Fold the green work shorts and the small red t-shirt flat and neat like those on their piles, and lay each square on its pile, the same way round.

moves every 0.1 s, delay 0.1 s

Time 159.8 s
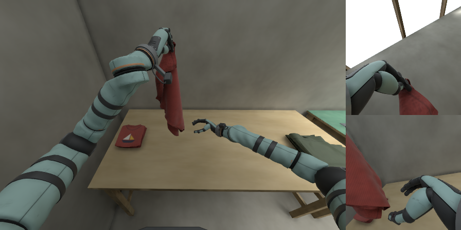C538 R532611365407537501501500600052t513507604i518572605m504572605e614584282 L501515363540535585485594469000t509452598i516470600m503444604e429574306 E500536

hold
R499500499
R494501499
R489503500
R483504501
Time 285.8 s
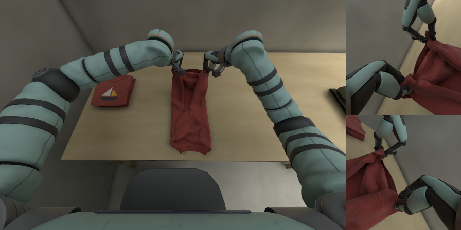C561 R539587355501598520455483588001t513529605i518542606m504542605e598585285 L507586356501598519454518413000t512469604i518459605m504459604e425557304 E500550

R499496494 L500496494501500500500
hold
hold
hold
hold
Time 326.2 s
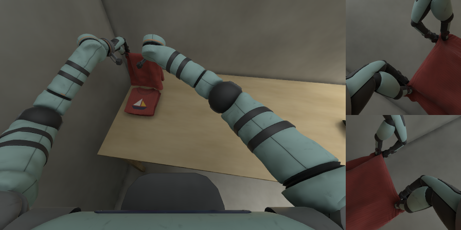C556 R477577395508584554460453579000t513531605i518544606m503543608e540562307 L444577399508584554468553422000t513470605i518457606m504457606e404574294 E500550

hold
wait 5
R501500503503500500500 L500500503503499500500
R501500508506500499500 L500501508506499500500
R500501510508500499500 L500502510508500499500
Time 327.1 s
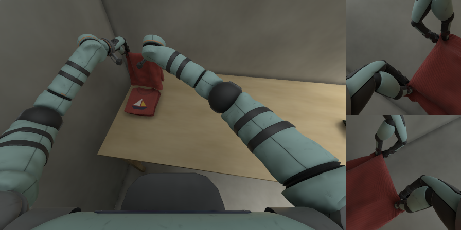C556 R477577396508583555460452578000t513531605i518544606m503543608e540562307 L444577400508583555469554422000t513470605i518457606m504457606e404575294 E500550

R500504510509500499500 L500504510509500498500
R500508505507500499500 L499508505507500499500
R500511500505500500500 L500511500505500500500
R500513496503500500500 L500514496503500500500
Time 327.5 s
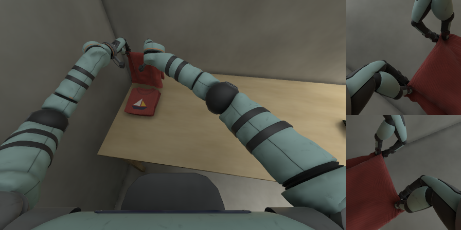C556 R476579400509576564459444572000t513531605i518544606m503543608e538562306 L443579404509576564470563429000t513470605i518457606m504457606e407578293 E500550

R500514494502500500500 L500514494502500500500
R499512490 L499512491
R499511486501500500500 L499510487501500500500
R499510484e510512500 L498509484
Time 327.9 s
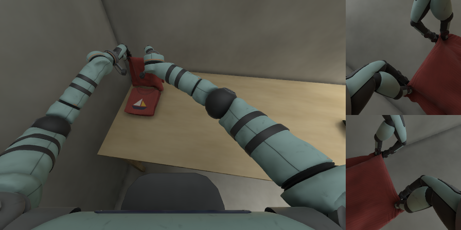C556 R476585398509574567460442570000t513531605i518544606m503543608e539567305 L443585402509574567470566431000t513470605i518457606m504457606e406583290 E500550

R499509483501500500500e510511499 L498509483501500500500
R499510484 L498510484
R499509486 L499510485
R499510486 L499511486501500500500i496527484
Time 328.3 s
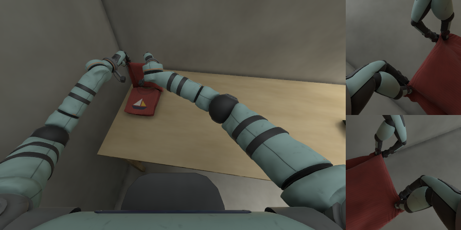C556 R475589391509573568459441570000t513531605i518544606m503543608e543573304 L442589396509573567470566432000t513470605i518457606m504457606e403589284 E500550

R499511486 L499510486
R499510486 L499510486
R499510486 L499510487
R499511486 L499510487
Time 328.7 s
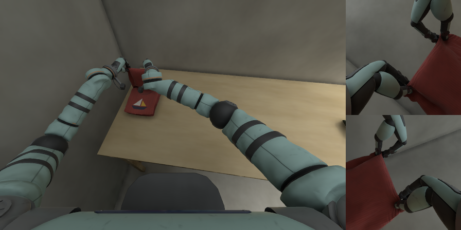C556 R474594386509573568459441570000t513531605i518544606m503543608e544578302 L441594390509573568470567432000t513470605i518457606m504457606e402594279 E500550

R499510487 L499511486
R500510487 L499510487
R499509488 L499509489
R500507491 L499507491
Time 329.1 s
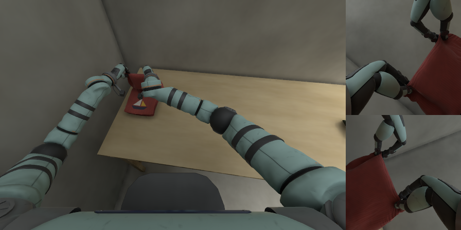C556 R473599380509573567459441570000t513531605i518544606m503543608e545583300 L440599384509573568470567432000t513470605i518457606m504457606e401598273 E500550

R500505493 L500505493
hold
L501500498
R501500499
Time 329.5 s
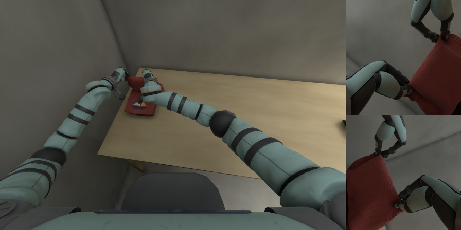C556 R473601377509573567459441570000t513531605i518544606m503543608e546586299 L440601382509573568470567432000t513470605i518457606m504457606e400599270 E500550

L500500499
hold
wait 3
R500502496 L500502496
R500504493 L500504493
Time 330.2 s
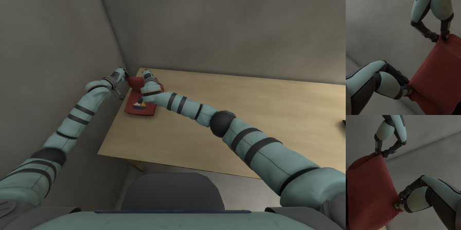C556 R473601377509573567459441570000t513531605i518544606m503543608e546586299 L440601382509573568470567432000t513470605i518457606m504457606e400599270 E500550

R500506490501500500500 L499506490
R499508487 L499507487
R499509485 L499509485
R499510485501500500500e503507496 L499510485501500500500
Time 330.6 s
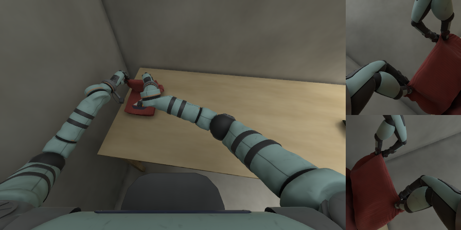C556 R472604374509573568459440569000t513531605i518544606m503543608e546589297 L439604378509573568470567432000t513470605i518457606m504457606e399602266 E500550

R498511485 L499511485
R499511485 L498511485501500500500
R499511485 L498511485
R498510485501500500500 L499510485
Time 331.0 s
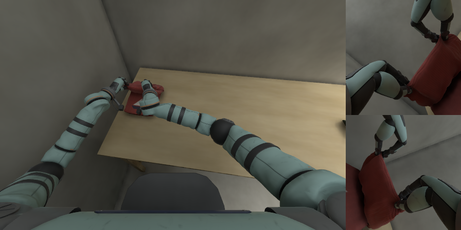C556 R472609367509572569459440569000t513531605i518544606m503543608e547593294 L439609371509572569470568433000t513470605i518457606m504457606e399605259 E500550

R499511485 L499510485501500500500
R499511485 L499511485
R499510485501500499500 L499511486
R499511485 L499511486501500499500
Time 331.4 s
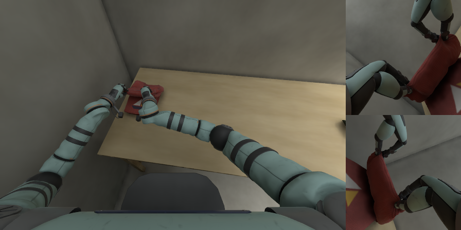C556 R471614361509572569459439568000t513531605i518544606m503543608e547597291 L438614365509571569470568433000t513470605i518457606m504457606e399608252 E500550

R499511485 L499511485
R499511485 L499511485
R499511486501500500500 L499511485
R500512486 L499511486501500500500
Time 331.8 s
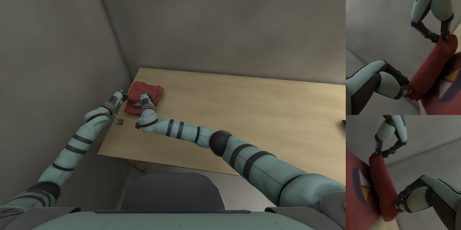C556 R470618355510571570459439568000t513531605i518544606m503543608e547601287 L437619359510571570471569434000t513470605i518457606m504457606e400611245 E500550

R500511486501500500500e502505495 L499511487
R499510487 L499510488501500500500
R499508490501500500500 L500508490
R500505492 L500506492501500500500
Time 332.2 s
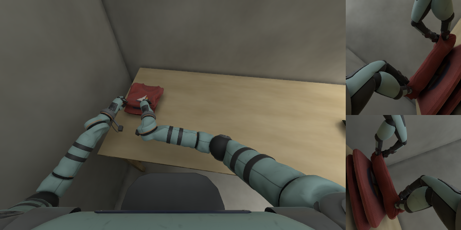C556 R469623349510570571459438567000t513531605i518544606m503543608e547604284 L437623353510570571471570435000t513470605i518457606m504457606e401612239 E500550

R501503495
hold
L500500499
hold
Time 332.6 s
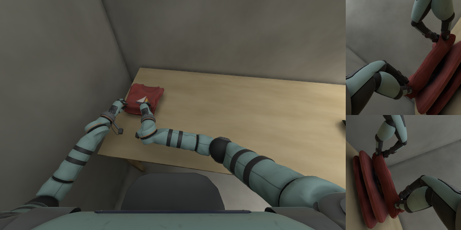C556 R469625347510570571459438567000t513531605i518544606m503543608e547605283 L436625352510569571471570435000t513470605i518457606m504457606e401613236 E500550

hold
R500500499 L500501498
R500501499 L500502497
R500503498 L500502496
R500504497 L500503495
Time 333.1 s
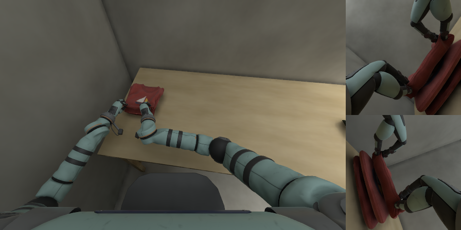C556 R469625347510570571459438567000t513531605i518544606m503543608e547605283 L436626351510570571471570435000t513470605i518457606m504457606e401613236 E500550

R500503498 L499503494
R500503498 L499503495
R500503498 L499503496
R500502498 L500502496
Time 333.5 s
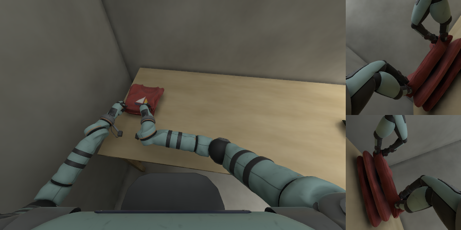C556 R469627347510570571459438567000t513531605i518544606m503543608e547606282 L436627349510569571471571435000t513470605i518457606m504457606e401613234 E500550

hold
L500500499
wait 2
Lt505464480
Rt503528486i498483491m501490493 Lt503473487i497519490m500508494
Rt501509496i500499498m501503496 Lt501492497i499500499m500497498
